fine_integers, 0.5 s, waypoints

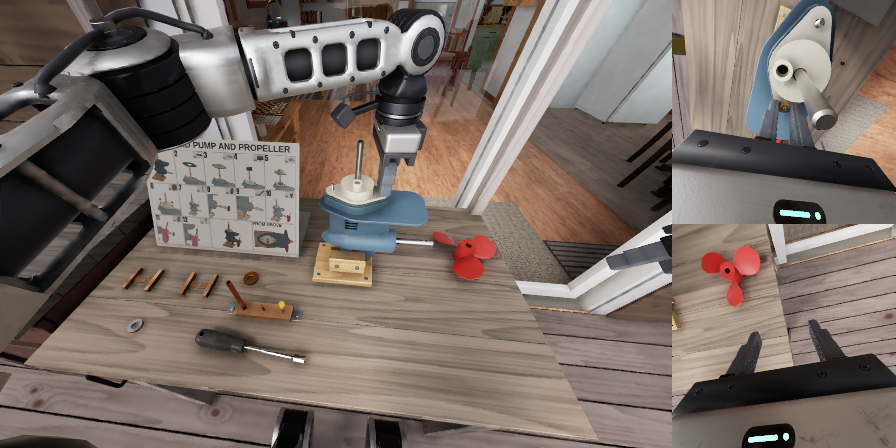R 357 -439 232, 34 0 -94, 0 -100 0, 66. L 475 -52 266, 0 0 -100, 99 11 0, 16. Base. Head 5 45. Camera 121 7 511, 71 6 -71, 9 -100 0
35742,-43892,23196,-30938,-10,-5417,6602,47531,-5162,26586,20984,23360,8,1616,0,0,0,891,7832

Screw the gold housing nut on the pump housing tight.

35734,-43829,23263,-30977,28,-5423,6602,47748,-5095,26676,14354,27923,11,1616,-38,1,0,894,7827
